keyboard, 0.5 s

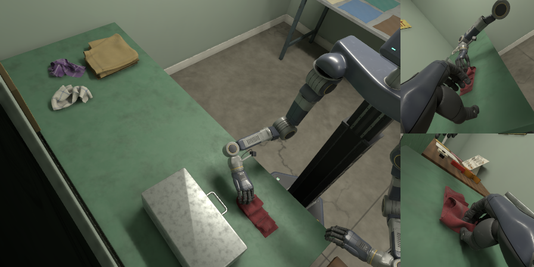R 333 1220 539, 17 88 -44, 32 -47 -82, 9, tips 16 39 122, 21 62 125, 4 65 125, -13 62 122, -28 64 110. L 647 1118 343, -34 88 33, 63 47 -62, 45, tips 15 -17 124, 21 -77 125, 4 -77 125, -13 -77 121, -28 -79 109. Base. Camera 2041, 8 80 59, 100 -10 0

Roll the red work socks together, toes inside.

R> d1 f2 s4 x9 thumb -1 3 0 index 0 -2 0 middle 0 -4 0 ring 0 -2 0 little 0 -3 0 L> x1
